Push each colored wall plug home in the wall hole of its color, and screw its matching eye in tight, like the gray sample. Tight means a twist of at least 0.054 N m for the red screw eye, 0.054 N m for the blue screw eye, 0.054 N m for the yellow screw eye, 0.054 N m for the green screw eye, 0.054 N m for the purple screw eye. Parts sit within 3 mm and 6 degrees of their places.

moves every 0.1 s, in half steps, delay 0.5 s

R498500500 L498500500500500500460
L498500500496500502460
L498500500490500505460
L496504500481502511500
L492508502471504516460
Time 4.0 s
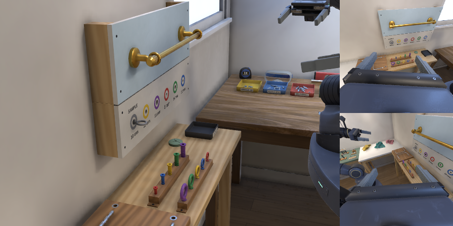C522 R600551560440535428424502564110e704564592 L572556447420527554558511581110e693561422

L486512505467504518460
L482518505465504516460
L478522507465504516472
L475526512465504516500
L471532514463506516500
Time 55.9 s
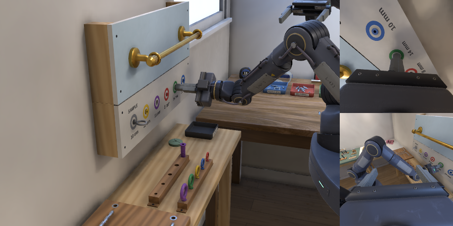C522 R600550560440535428424502564110e704564592 L502607575407501535477574437000e588555505

L556506473480510495536
L560510460474514494500
L547520455467516492500
L533530448465516492500
L525534444465518492500
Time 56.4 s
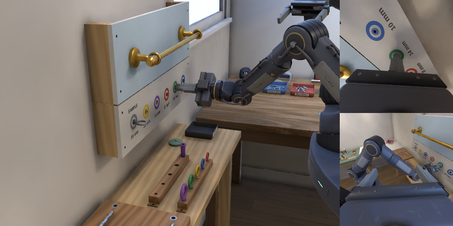C522 R599551561440535428424502564110e704564592 L503607575407501536476574437000e589552504

L516540441467516492500
L512544437465516492500
L504546440465516492500
L498548440465516492500
L494548442467516492500
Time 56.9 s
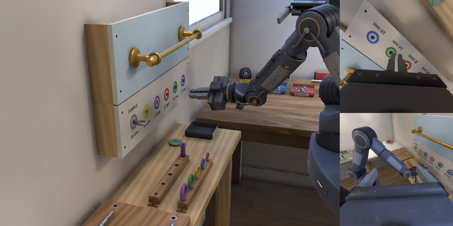C522 R599551561440535428424502564110e704564592 L515612565412516545471558423015e594543495

L491550446465518492500
L487550453465516492500
L484548461465516492500
L482544473467516490500
L479540481467516492500
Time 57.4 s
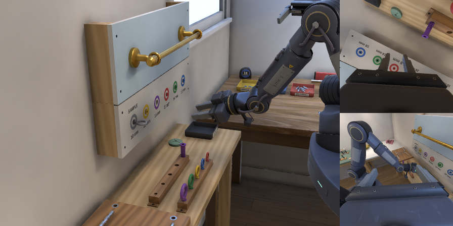C522 R599551561440535428424502564110e704564592 L517625548422539549461532414036e591539483

L484530493474512494500
L490520499482508495500
L496506502492504498500
hold
L500498498500500500500
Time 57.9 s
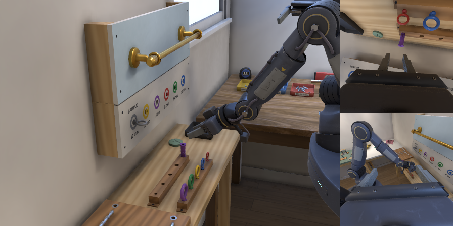C522 R599551561440535428424502564110e704564592 L513637539433558546450510414036e588540481

hold
hold
L492508504
L483518511
L479524513
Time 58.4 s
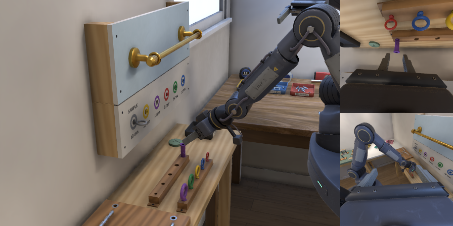C522 R599551561440535428424502564110e704564592 L511641538438566541445500417036e587542485

L481522511
L486514507
L492508504
hold
L500500500
hold
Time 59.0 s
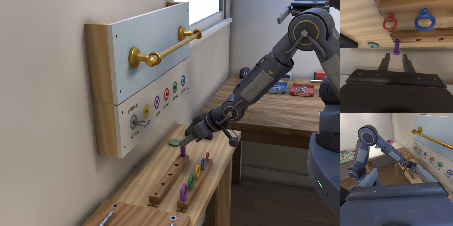C522 R599551561440535428424502564110e704564592 L507645541438567541445500417036e584545487

L502498498500500500464
hold
hold
hold
hold
hold
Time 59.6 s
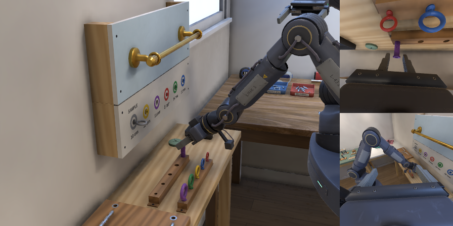C522 R599551561440535428424502564110e704564592 L505647542438567541445500417036e582548489

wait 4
L500478498
L500456498502500502500
L500444496511492509500
L500446494519484517500
L500448494523480521500
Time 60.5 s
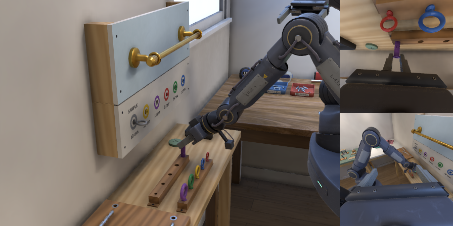C522 R599551561440535428424502564110e704564592 L505647542438567541445500417020e582548489

L500450492523478523500e536490524
L503456488523478523500
L505458488525478523500
L505460484525478523500
L507462484525478523500
